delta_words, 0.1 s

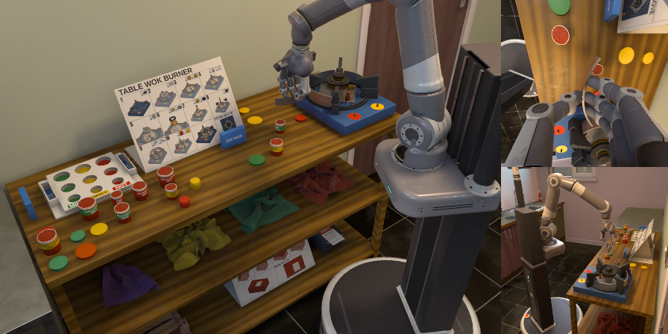R 126 826 1518, -7 99 11, -50 -13 85, 0, tips 0 -14 175, 30 12 178, 0 8 177, -30 12 178. Base. Camera 1010, -2 60 80, 100 4 0

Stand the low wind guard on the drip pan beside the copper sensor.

R right 45 up 11 away 23 tipright 1t500523488i500485494m500490496r500486494 B500500500
